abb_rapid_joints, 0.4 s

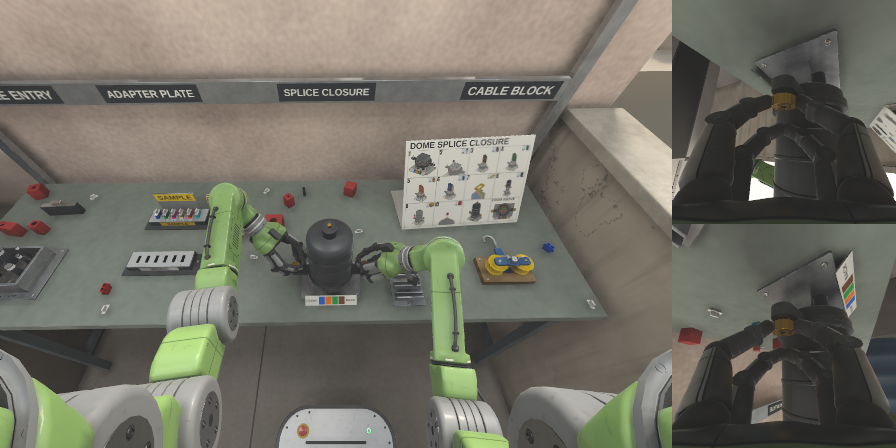R joints 5 -18 38 85 70 -101 -120, 512 -81 904, 36 60 -71, -85 52 0, 20, tips 18 -18 146, 18 18 146, -18 5 146, -18 -5 146. L joints 8 14 42 35 102 -150 -144, 502 106 905, -32 -63 -71, 89 -45 0, 22, tips 20 18 145, 18 -19 147, -18 -5 145, -18 5 146. Torso joints 761. Base. Head 0 52. Camera 107 -1 1600, 61 0 -79, 0 -100 0
T_ROB_R: MoveAbsJ [5.4,-18.4,37.9,85.5,70.4,-100.7,-119.7], vmax, fine, tool0;
T_ROB_R: g_MoveTo 20.2;
T_ROB_R: Set_thumb [18.2,-18.2,146.0];
T_ROB_R: Set_index [18.4,18.0,145.8];
T_ROB_R: Set_middle [-18.4,5.4,145.6];
T_ROB_R: Set_ring [-18.4,-4.9,145.8];
T_ROB_L: MoveAbsJ [7.6,14.1,41.5,34.5,101.5,-150.3,-143.9], vmax, fine, tool0;
T_ROB_L: g_MoveTo 21.7;
T_ROB_L: Set_thumb [20.2,18.3,145.1];
T_ROB_L: Set_index [18.4,-19.4,146.9];
T_ROB_L: Set_middle [-18.4,-5.1,145.4];
T_ROB_L: Set_ring [-18.4,5.1,145.6];
Set_torso [760.7];
Set_base [0.0,0.0,0.0];
Set_head [0.0,52.1];

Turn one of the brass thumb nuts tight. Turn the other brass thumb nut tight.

T_ROB_R: MoveAbsJ [10.2,-18.9,33.6,85.1,79.6,-94.2,-131.2], vmax, fine, tool0;
T_ROB_R: g_MoveTo 25.4;
T_ROB_R: Set_thumb [18.3,-21.4,145.2];
T_ROB_R: Set_index [18.4,21.0,145.8];
T_ROB_R: Set_middle [-18.4,9.2,145.0];
T_ROB_R: Set_ring [-18.4,-8.6,145.2];
T_ROB_L: MoveAbsJ [9.9,22.7,34.6,25.1,107.5,-151.5,-147.0], vmax, fine, tool0;
T_ROB_L: g_MoveTo 27.7;
T_ROB_L: Set_thumb [20.3,22.1,145.3];
T_ROB_L: Set_index [18.4,-22.1,146.3];
T_ROB_L: Set_middle [-18.4,-7.9,145.9];
T_ROB_L: Set_ring [-18.4,7.9,146.0];
Set_base [0.1,0.0,0.0];
